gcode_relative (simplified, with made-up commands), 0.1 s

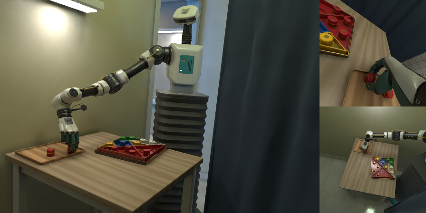R 419 -570 836, 0 0 -100, 82 57 0, 27, tips 15 24 125, 24 66 126, 7 67 125, -10 40 66, -21 39 59. Base. Camera 1508 -287 1206, -99 10 -14, 9 99 9

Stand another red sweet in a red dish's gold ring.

G91 G1 X0.0 Y-0.1 Z6.2 A0.0 B0.0 C0.0 S12.0
M100 (thumb) 0.9 5.5 -0.9
M100 (index) 0.1 -2.3 0.1
M100 (middle) 1.0 -1.7 -0.8
